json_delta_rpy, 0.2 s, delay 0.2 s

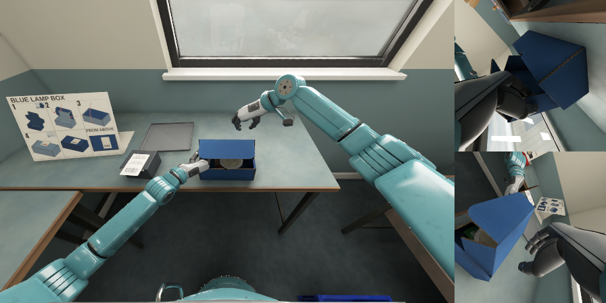R 627 -72 210, 40 1 -92, -1 100 0, 29, tips 15 25 125, 21 69 125, 4 69 125. L 570 108 127, 100 4 -9, -4 100 0, 0, tips 14 -40 123, 21 -54 124, 4 -55 124. Base. Head 0 46. Camera 137 0 578, 69 0 -72, 0 -100 0

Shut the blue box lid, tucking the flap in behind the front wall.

{"right": {"position": {"x": -2.5, "y": 3.8, "z": -12.8}, "rotation": {"roll": 0.0, "pitch": 0.6, "yaw": -0.5}, "grip": 0.31}}
